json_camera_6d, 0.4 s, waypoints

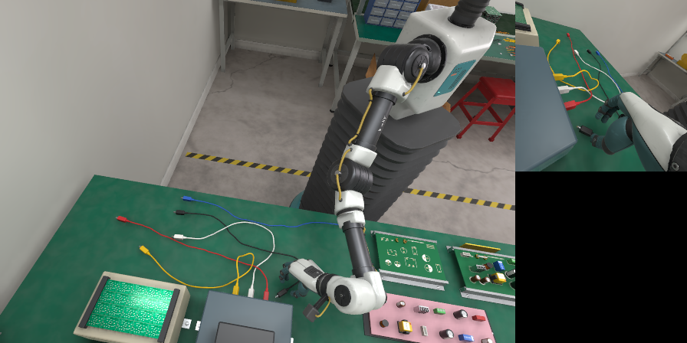R 92 332 781, -29 65 71, -50 -73 46, 28, tips 15 25 125, 23 68 125, 6 68 125, -10 40 66, -21 39 60. Base. Camera 870, 8 -62 -78
{"arm": {"position": [0.092, 0.332, 0.781], "rotation": [-0.815, 0.224, -0.535, -0.504, -0.729, 0.463], "gripper": 0.028, "thumb": [0.015, 0.025, 0.125], "index": [0.023, 0.068, 0.125], "middle": [0.006, 0.068, 0.125], "ring": [-0.010, 0.040, 0.066], "little": [-0.021, 0.039, 0.060]}, "base": [0.000, 0.000, 0.000]}

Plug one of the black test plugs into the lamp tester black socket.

{"arm": {"position": [0.082, 0.363, 0.814], "rotation": [-0.816, 0.225, -0.532, -0.502, -0.732, 0.461], "gripper": 0.028, "thumb": [0.015, 0.025, 0.124], "index": [0.023, 0.068, 0.125], "middle": [0.006, 0.068, 0.125], "ring": [-0.010, 0.040, 0.066], "little": [-0.021, 0.039, 0.059]}, "base": [0.000, 0.000, 0.000]}
